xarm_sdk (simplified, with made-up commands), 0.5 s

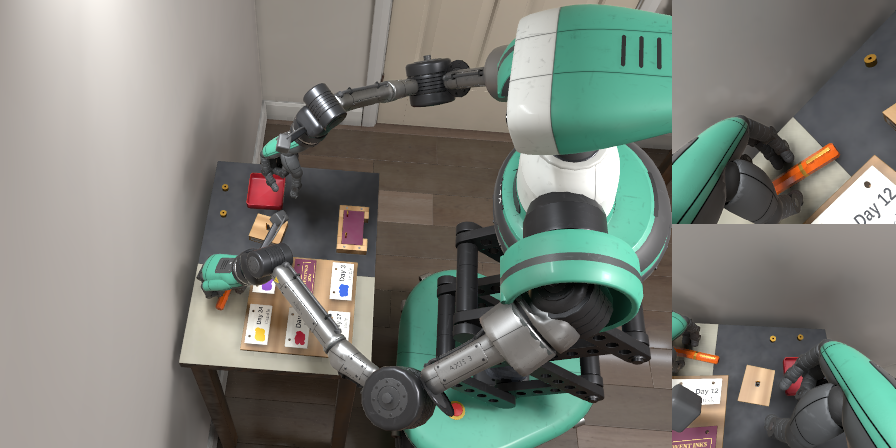R 527 -73 845, -14 36 -92, 87 -39 -29, 18, tips 15 24 125, 15 70 125, 6 44 74, -10 40 66, -21 39 60. L 621 85 711, 0 0 -100, -98 18 0, 31, tips 15 -24 124, 24 -70 125, 6 -70 125, -10 -41 66, -21 -39 60. Base. Camera 381 687 1988, 3 -52 -85, -99 -11 4
right.set_servo_cartesian([527.4, -73.4, 844.8, -162.6, -15.0, 61.2])
right.set_gripper_position(157)
right.move_thumb(14.8, 23.9, 124.6)
right.move_index(15.3, 69.5, 125.5)
right.move_middle(6.4, 43.8, 74.3)
right.move_ring(-10.0, 40.2, 65.9)
right.move_little(-21.4, 38.7, 59.6)
left.set_servo_cartesian([621.1, 84.8, 710.8, 179.9, -0.2, -100.5])
left.set_gripper_position(271)
left.move_thumb(14.9, -24.2, 124.3)
left.move_index(23.5, -69.7, 125.4)
left.move_middle(6.0, -69.9, 125.3)
left.move_ring(-9.8, -40.7, 66.3)
left.move_little(-21.1, -39.1, 59.6)
base.move(0.0, 0.0, 0.0)

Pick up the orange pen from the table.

right.set_servo_cartesian([527.5, -73.3, 844.7, -162.6, -15.0, 61.2])
right.move_thumb(15.4, 23.3, 124.9)
right.move_index(15.2, 69.8, 125.5)
right.move_middle(6.3, 44.1, 73.8)
right.move_ring(-10.1, 40.3, 66.6)
right.move_little(-21.1, 38.8, 59.8)
left.set_servo_cartesian([621.6, 85.9, 710.8, 180.4, -0.1, -100.5])
left.set_gripper_position(185)
left.move_thumb(15.3, -29.1, 124.3)
left.move_index(23.6, -64.7, 125.4)
left.move_middle(6.0, -64.9, 125.4)
left.move_ring(-9.8, -40.8, 66.5)
left.move_little(-21.3, -39.2, 60.1)
base.move(0.0, -0.1, 0.0)
